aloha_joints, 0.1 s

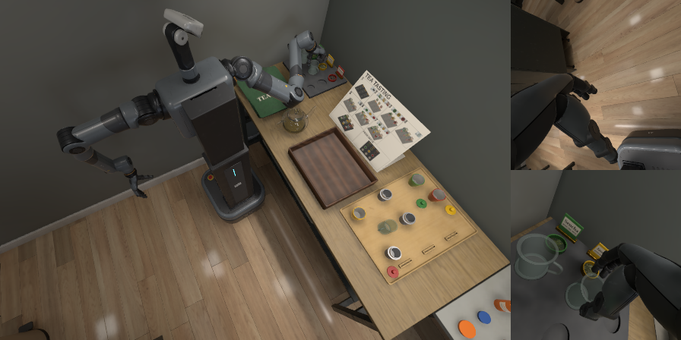R joints -39 41 46 103 23 -81 62, 151 -766 938, -4 1 -100, -10 -100 0, 60, tips 17 7 124, 27 83 125, 6 84 125, -13 42 57. L joints 16 94 -94 94 -94 34 -64, 97 473 683, -15 -50 -85, 44 -80 40, 96, tips 17 13 122, 29 -106 123, 6 -107 125, -18 -107 121. Torso joints 692. Base. Camera -706 138 2000, 37 -19 -91, -52 -85 -4
[0.275, 1.647, -1.641, 1.643, -1.644, 0.598, -1.121, 1.00, 0.017, 0.013, 0.122, 0.029, -0.106, 0.123, 0.006, -0.107, 0.125, -0.018, -0.107, 0.121, -0.679, 0.713, 0.800, 1.793, 0.397, -1.417, 1.086, 0.63, 0.017, 0.007, 0.124, 0.027, 0.083, 0.125, 0.006, 0.084, 0.125, -0.013, 0.042, 0.057, 0.692, 0.000, 0.000, 0.000]

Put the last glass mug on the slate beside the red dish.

[0.275, 1.649, -1.641, 1.645, -1.644, 0.598, -1.122, 1.00, 0.017, 0.013, 0.122, 0.029, -0.106, 0.123, 0.006, -0.107, 0.125, -0.018, -0.107, 0.121, -0.693, 0.745, 0.863, 1.827, 0.441, -1.485, 1.069, 0.73, 0.017, 0.004, 0.124, 0.028, 0.089, 0.125, 0.006, 0.090, 0.125, -0.014, 0.041, 0.062, 0.691, 0.000, 0.000, 0.000]
